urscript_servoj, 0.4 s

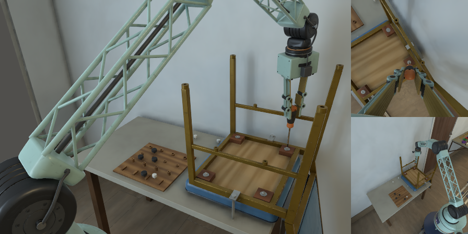R joints 65 48 73 0 54 -67, 447 -873 292, 4 -8 -100, 4 -100 8, 32. Torso joints 46. Base. Camera -447 -189 803, 87 -20 -44, -25 -97 -6
servoj([1.1263, 0.8376, 1.2807, 0.0046, 0.9350, -1.1733])
rq_move(209)
set_torso([0.046])
set_base([0.000, 0.000, 0.0000])

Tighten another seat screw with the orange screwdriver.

servoj([1.1272, 0.8378, 1.2815, 0.0075, 0.9197, -1.8277])
rq_move(255)
